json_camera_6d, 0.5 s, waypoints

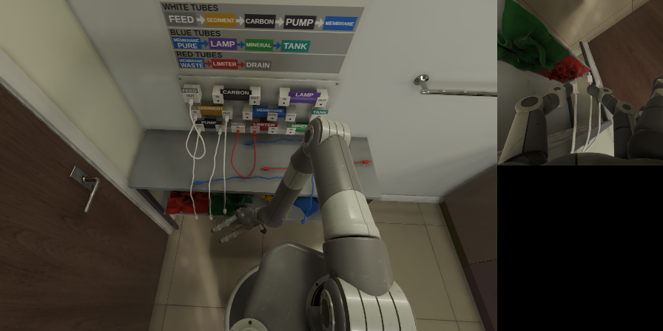R -68 239 1128, -61 19 77, -59 54 -60, 25, tips 0 -26 176, 30 124 157, 0 23 178, -30 124 157. Base. Head 22 60. Camera 1770, 0 -50 -86
{"arm": {"position": [-0.068, 0.239, 1.128], "rotation": [0.532, 0.819, 0.213, -0.591, 0.540, -0.599], "gripper": 0.025, "thumb": [0.000, -0.026, 0.176], "index": [0.030, 0.124, 0.157], "middle": [0.000, 0.023, 0.178], "ring": [-0.030, 0.124, 0.157]}, "base": [0.000, 0.000, 0.000], "head": [0.382, 1.044]}

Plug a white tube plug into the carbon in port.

{"arm": {"position": [-0.107, 0.212, 1.162], "rotation": [0.616, 0.702, 0.358, -0.389, 0.666, -0.636], "gripper": 0.025, "thumb": [0.000, -0.026, 0.176], "index": [0.030, 0.124, 0.158], "middle": [0.000, 0.023, 0.178], "ring": [-0.030, 0.124, 0.157]}, "base": [0.000, 0.000, 0.000], "head": [0.382, 1.043]}
